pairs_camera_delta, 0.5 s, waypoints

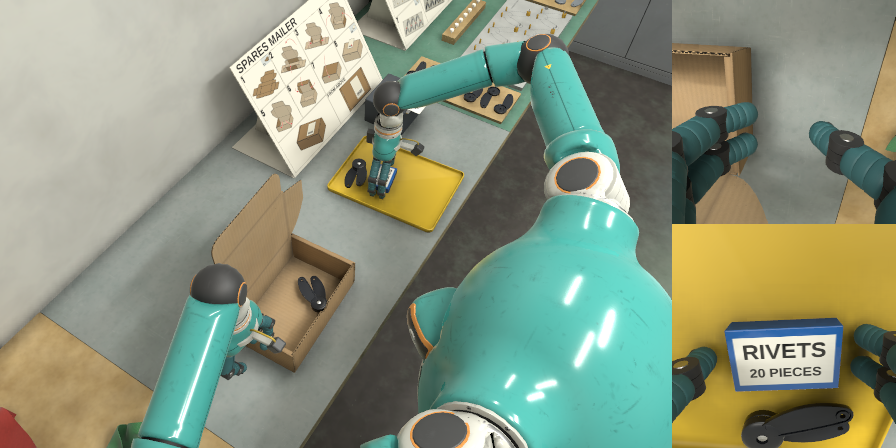R 113 -113 1426, 1 61 79, -34 75 -57, 90, tips 0 -54 146, 12 53 146, -12 53 146. L -143 215 1005, 6 54 84, -50 74 -44, 34, tips 0 26 145, 12 -25 146, -12 -25 147. Base. Camera 1881, -1 -61 -79

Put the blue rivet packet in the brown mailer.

R: position x=+1 y=+0 z=+1 rotation rx=+0.0 ry=+0.0 rz=+0.1 grip=-13 thumb thumb_x=+0 thumb_y=+7 thumb_z=+0 index index_x=+0 index_y=-6 index_z=+1 middle middle_x=+0 middle_y=-6 middle_z=+1 | L: position x=+0 y=+0 z=+0 rotation rx=+0.0 ry=+0.0 rz=+0.0 grip=+1 thumb thumb_x=+0 thumb_y=+0 thumb_z=+0 index index_x=+0 index_y=+1 index_z=+0 middle middle_x=+0 middle_y=+0 middle_z=+0 | base forward=+0 left=+0 turn_left=+0.0
